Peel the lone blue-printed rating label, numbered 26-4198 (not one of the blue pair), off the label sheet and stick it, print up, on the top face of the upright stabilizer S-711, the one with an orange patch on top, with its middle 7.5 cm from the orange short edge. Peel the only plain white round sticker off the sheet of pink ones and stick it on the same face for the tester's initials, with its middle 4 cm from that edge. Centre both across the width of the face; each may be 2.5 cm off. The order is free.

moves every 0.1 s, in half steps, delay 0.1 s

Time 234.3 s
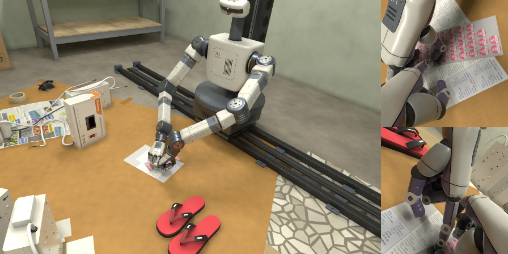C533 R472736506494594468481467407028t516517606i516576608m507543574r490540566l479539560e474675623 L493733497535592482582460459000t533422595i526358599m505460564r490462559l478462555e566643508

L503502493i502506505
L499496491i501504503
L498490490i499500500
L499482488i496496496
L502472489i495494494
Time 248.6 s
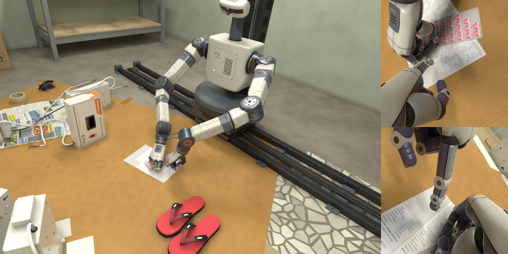C533 R475739508499600495480495402000t518536607i520552608m507543575r490540566l478539560e471665612 L506724490538590481581457460000t533422595i526357597m505460564r490462559l478462555e578634499

Rt500503500
Rt500500499i500499499
Rt500502498i500496497m500500499r500500499l501500499
Rt501505497i501494496m500500497r500500497l501500497
Rt501507496i501493496
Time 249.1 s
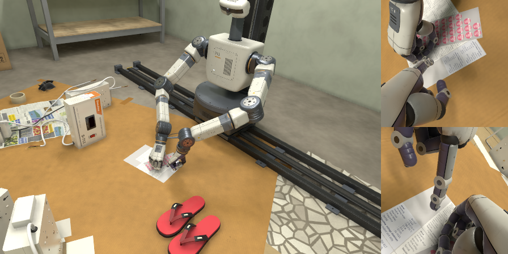C533 R475740508500600495480495402000t517538606i519550607m507543574r490540565l479539559e471665612 L506724490538590481581457460000t533422595i526357597m505460564r490462559l478462555e578634499

Rm500500497r500500497l501500497
Rt501508497i500493496m500500497r500500497
Rm500500497r500500497l500500498
Rt502508496m500500497r500500497l500500498
Rm500500497r500500497l500500498
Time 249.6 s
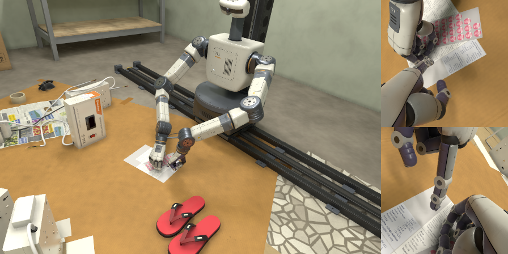C533 R475740508500600495480495402000t517539606i520550608m507543569r490540561l479540555e471665612 L506724490538590481581457460000t533422595i526357597m505460564r490462559l478462555e578634499

R498498501
R498494501m500500497r500501498l500501498
R500486500
R502480499
R500474500m500501498r499501499l500501499e485486503
